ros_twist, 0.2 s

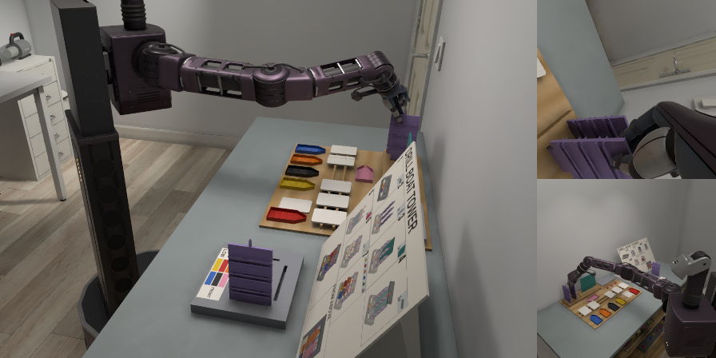R 640 -461 968, 38 -33 -87, 65 76 0, 1, tips 13 32 104, 20 46 106, 5 46 106, -8 34 49, -18 34 44. Base. Camera -251 -1363 1419, 42 78 -47, 88 -47 1

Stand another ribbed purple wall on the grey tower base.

twist: {linear: {x: -0.063, y: 0.112, z: 0.081}, angular: {x: 0.00, y: 0.00, z: 0.00}}
gripper: {position: 0.000}
thumb: {thumb_x: 0.000, thumb_y: 0.000, thumb_z: 0.000}
index: {index_x: 0.000, index_y: 0.000, index_z: 0.000}
middle: {middle_x: 0.000, middle_y: 0.000, middle_z: 0.000}
ring: {ring_x: 0.000, ring_y: 0.000, ring_z: 0.000}
little: {little_x: 0.000, little_y: 0.000, little_z: 0.000}
cmd_vel: {linear: {x: 0.000, y: 0.000}, angular: {z: 0.00}}
